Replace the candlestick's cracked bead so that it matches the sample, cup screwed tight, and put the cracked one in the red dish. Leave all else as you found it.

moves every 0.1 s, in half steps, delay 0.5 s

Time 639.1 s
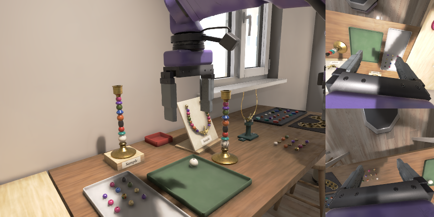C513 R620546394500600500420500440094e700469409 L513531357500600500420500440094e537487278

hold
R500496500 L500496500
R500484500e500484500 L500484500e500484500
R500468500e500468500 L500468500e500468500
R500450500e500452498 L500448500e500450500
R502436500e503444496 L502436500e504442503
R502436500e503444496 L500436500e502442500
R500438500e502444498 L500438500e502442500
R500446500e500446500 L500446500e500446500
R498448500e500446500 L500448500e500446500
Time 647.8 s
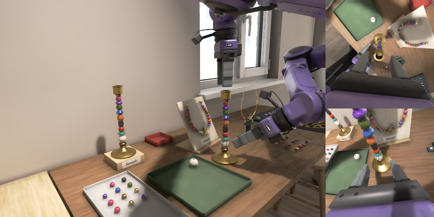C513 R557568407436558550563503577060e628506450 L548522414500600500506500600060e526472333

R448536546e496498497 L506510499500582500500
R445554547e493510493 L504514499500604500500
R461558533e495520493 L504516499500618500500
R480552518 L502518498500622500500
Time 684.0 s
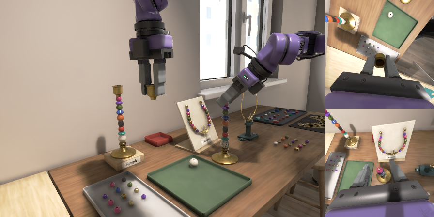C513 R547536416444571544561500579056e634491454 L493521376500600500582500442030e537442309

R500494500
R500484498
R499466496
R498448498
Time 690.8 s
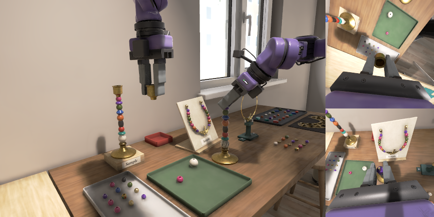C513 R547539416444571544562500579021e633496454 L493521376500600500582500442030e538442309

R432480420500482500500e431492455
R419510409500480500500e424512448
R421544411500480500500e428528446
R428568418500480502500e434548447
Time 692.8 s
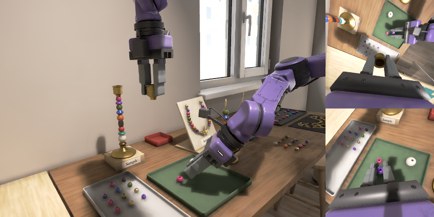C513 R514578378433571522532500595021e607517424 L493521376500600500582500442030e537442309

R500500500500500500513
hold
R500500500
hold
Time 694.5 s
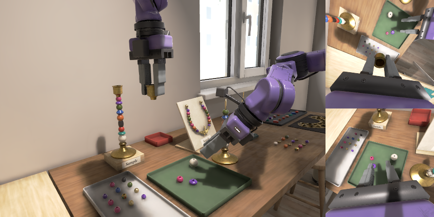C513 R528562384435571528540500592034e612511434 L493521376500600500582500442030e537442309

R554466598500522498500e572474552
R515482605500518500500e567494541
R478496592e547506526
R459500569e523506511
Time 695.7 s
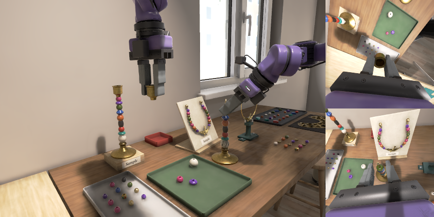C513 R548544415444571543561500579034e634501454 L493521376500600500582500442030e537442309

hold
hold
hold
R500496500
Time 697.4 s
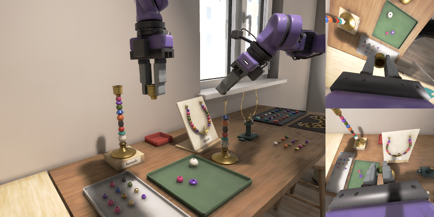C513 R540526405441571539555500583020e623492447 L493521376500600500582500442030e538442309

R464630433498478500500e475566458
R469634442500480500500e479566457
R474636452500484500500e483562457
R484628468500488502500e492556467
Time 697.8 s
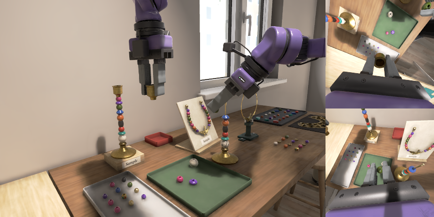C513 R532538391438571533546499589020e615498441 L493521376500600500582500442030e538442309

R492614481e497550473
R499584492e502538484
R502556498
hold
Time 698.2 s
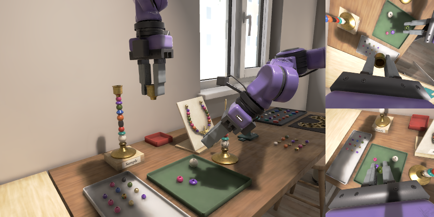C513 R525561379434571525535499594020e610512431 L493521376500600500582500442030e538442309

R502512500
hold
hold
hold
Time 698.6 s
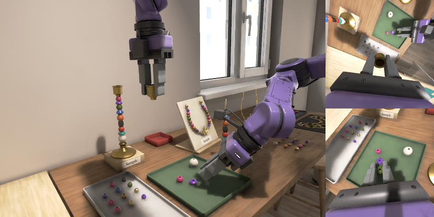C513 R523578375433571522531500595020e609518428 L493521376500600500582500442030e538442309

R500500500500500500518
hold
hold
hold
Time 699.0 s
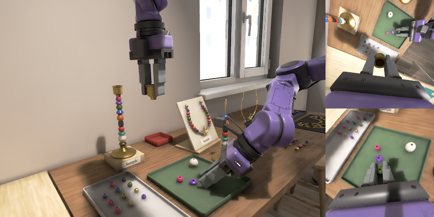C513 R523581375433571522531500595020e609519427 L493521376500600500582500442030e538442309

R502494500
R504470503
R509440505500502500500e504474519
R532416520500508500500e514470534
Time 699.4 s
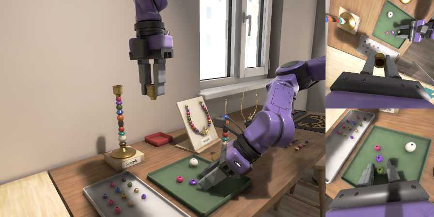C513 R523581375433571522531500595038e609519427 L493521376500600500582500442030e538442309

R558406538500516500500e526466550
R584408553500522500500e538466561
R599412561500524500500e546466564
R606418566500526498500e550464563
R606420570502528498500e553464559
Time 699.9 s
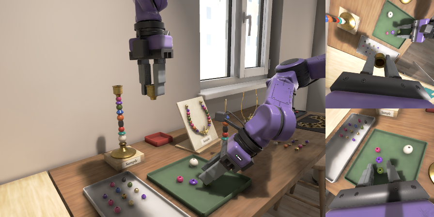C513 R524576376433571522531500595038e609517429 L493521376500600500582500442030e538442309

R603430580502530498500e559464558
R591440593502530500500e569466559
R557462606500526500500e575476556
R516480613500520500500e569484545
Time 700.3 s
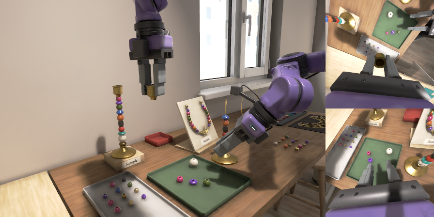C513 R537561384435571529542501591038e615512438 L493521376500600500582500442030e538442309

R479494598500514498500e547494528
R458500573e523500513
R456500547
R464500532
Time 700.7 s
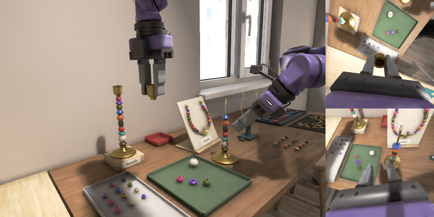C513 R553549397441570539555500583038e625506448 L493521376500600500582500442030e538442309

R478498517
hold
hold
hold
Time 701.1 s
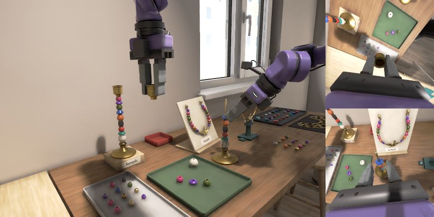C513 R551548413444571543562500579038e634504454 L493521376500600500582500442030e538442309

R500500500
hold
R502500500500500500481
hold
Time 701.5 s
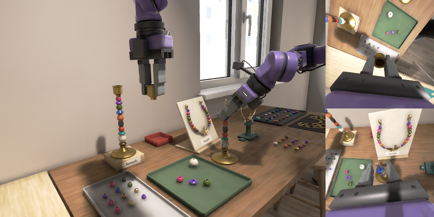C513 R547548416445571544562500579038e634504454 L493521376500600500582500442030e538442309

hold
R500500500
R500492500
R500478500
R500454500e500480502
R500430498e501470504
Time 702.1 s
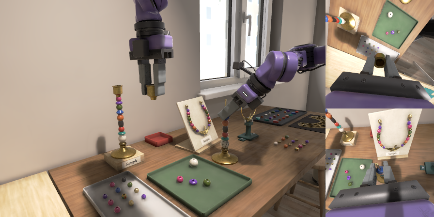C513 R547548416445571544562500579023e634504454 L493521376500600500582500442030e538442309

R500412498e498460502
R500402500e498450500
R493412479500496500500e485454492
R479430443500488500500e463458477
R468466405500482500500e435478457
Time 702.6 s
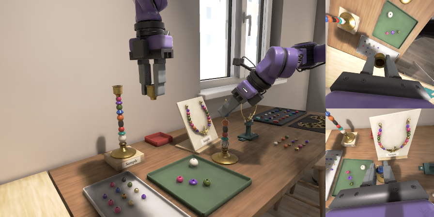C513 R547544416445571543562500579023e634502454 L493521376500600500582500442030e538442309

R459502382502478500500e424494448
R457540379500478500500e424522446
R462576390500478500500e436544449 Le498500500
R468602407498478502500e450560453
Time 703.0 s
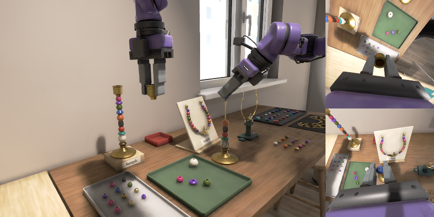C513 R546528414444571543561500579023e633495454 L493521376500600500582500442030e538442309

R474620420500478502500e464568463
R477626426500478502500e472572464
R479630429500478500500e475572460
R481634433498480500500e479566461
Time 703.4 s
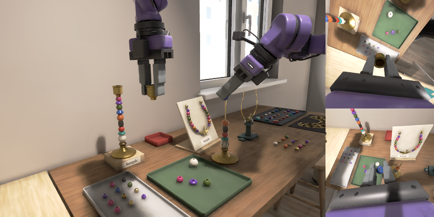C513 R539531394439571536550499587023e619494444 L493521376500600500582500442030e538442309

R483636443498482500500e485566462
R487632458498486502500e490560466
R493622475e497554473
R499598490e501542480
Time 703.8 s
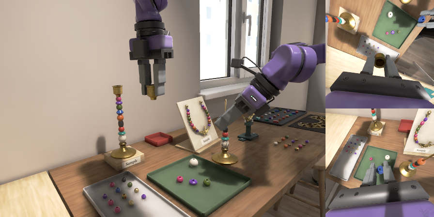C513 R535551381435571528539499592023e613506437 L493521376500600500582500442030e538442309

R503568496500498500500e502528488
R502540500e503516494
hold
hold
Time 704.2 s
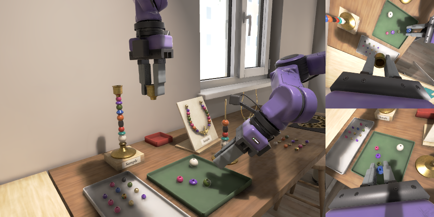C513 R532572373433571522532500595023e611516431 L493521376500600500582500442030e538442309

hold
hold
R502500500500500500514
hold
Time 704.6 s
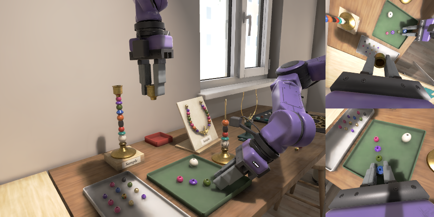C513 R532581373433571522531500595023e611519430 L493521376500600500582500442030e537442309

hold
hold
R500496500
R500474502
R503448504500502500500e500480512
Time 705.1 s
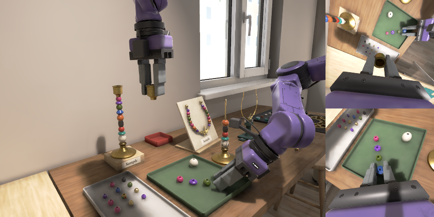C513 R532581373433571522531500595027e611519430 L493521376500600500582500442030e537442309

R521424521500508500500e510470530
R541414542500514500500e523470543
R562414563500520500500e535468555
R575422574500524500500e545468560
R582428581500528500500e551468561
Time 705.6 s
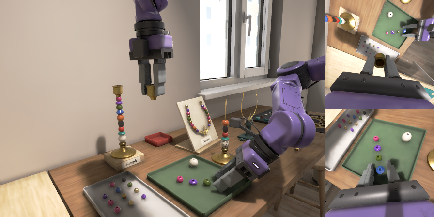C513 R532579373433571522531500595037e611518430 L493521376500600500582500442030e537442309

R582434585502530500500e553468557
R576444595502530500500e561472556
R567456604502530500500e569472557
R538474610500526498500e570480551
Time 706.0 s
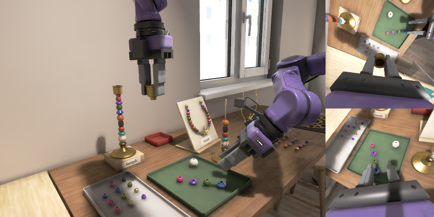C513 R539566379435571527538500592037e616513439 L493521376500600500582500442030e537442309

R506486608500520498500e559482540
R474496591e539494523
R457500569502506500500
R456500545
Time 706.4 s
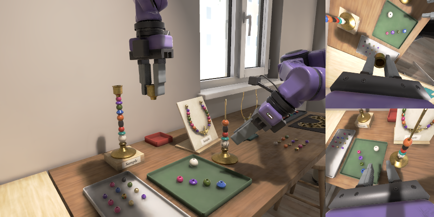C513 R552555394439571537552500585037e626508449 L493521376500600500582500442030e537442309

R464498530
R478498517
hold
hold
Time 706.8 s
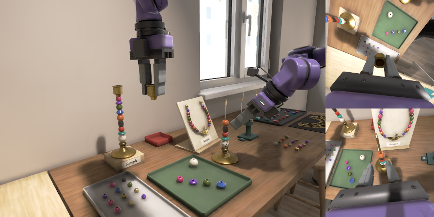C513 R553553410444571543561500579037e634506454 L493521376500600500582500442030e537442309

hold
R500500500
hold
R500500500500500500481
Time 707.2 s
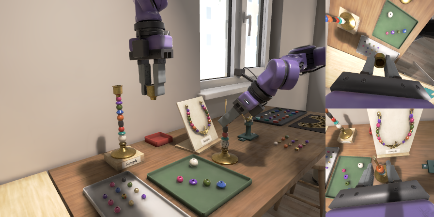C513 R547553416444571544561500579037e634505454 L493521376500600500582500442030e538442309

hold
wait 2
R500488498
R500468498e498488500
R500440498e500478502
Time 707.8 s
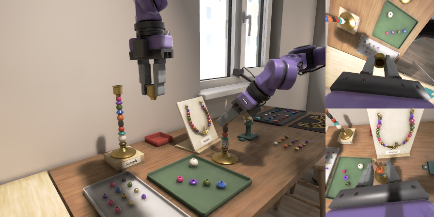C513 R547553416444571544561500579022e634505454 L493521376500600500582500442030e538442309

R500412500e501462504
R500392500e498448502
R500382500e498438500 Le500502498
R481394487500496500500e485446492
R447420471500490500500e461464477
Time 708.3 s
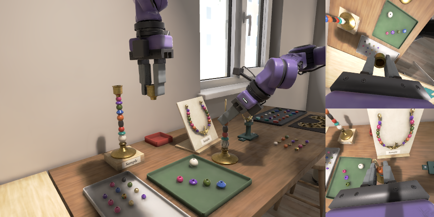C513 R547550416444571544561500579022e634503454 L493521376500600500582500442030e537442309

R414460450500484500500e435492459
R391502439500480500500e422516447
R389542437500478500500e426538446
R399578442500476502500e440554450 Le502504498
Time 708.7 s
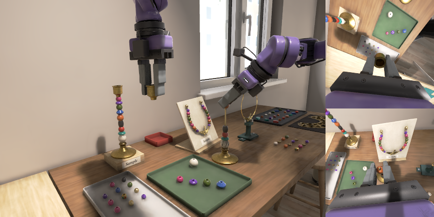C513 R547535416444571543561500579022e634497454 L493521376500600500582500442030e537442309

R416604451500476502500e457566458
R429618456500476502500e468566464
R437626459500478502500e473564462
R438632462500478502500e475562460
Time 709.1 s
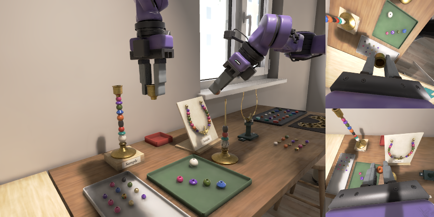C513 R536526409442571540556499583021e625493449 L493521376500600500582500442030e537442308

R442634464500480502500e475560456
R452638469500482502500e481562457
R465632477500486502500e487558460
R482622486e494554467
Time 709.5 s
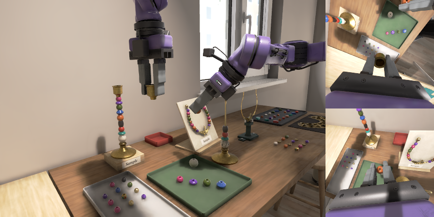C513 R520540401437571532545499589021e616502441 L493521376500600500582500442030e537442308

R493598493e497542475
R501570496e500530484
R502542500e501516492
Re501508496
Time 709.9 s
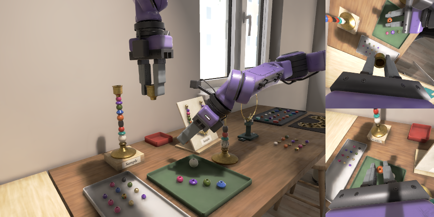C513 R510562395434571525535500594021e612512434 L493521376500600500582500442030e537442308

hold
hold
hold
R500500500500500500512
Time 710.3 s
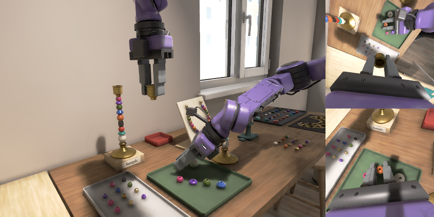C513 R508579393433571522531500595021e610519429 L493521376500600500582500442030e537442308

hold
hold
hold
R500496500
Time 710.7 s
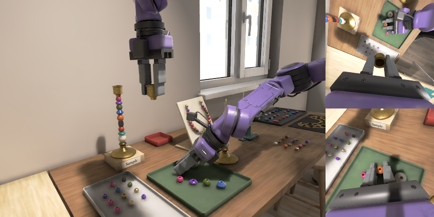C513 R508581393433571522531500595021e611520428 L493521376500600500582500442030e537442309

R502474500
R508450499e504480517
R536432501500506500500e514476532
R568428503500512500500e528482546
R598438505500518500500e537486553
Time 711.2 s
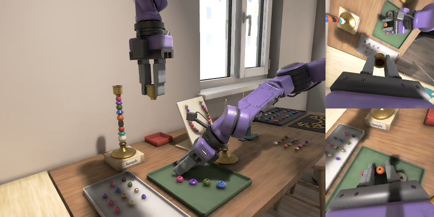C513 R508581393433571522531500595034e611520428 L493521376500600500582500442030e537442309

R616450505500520500500e544494552
R624460506500522498500e544496548
R628462507500522498500e545498544
R628464507500522498500e543500538
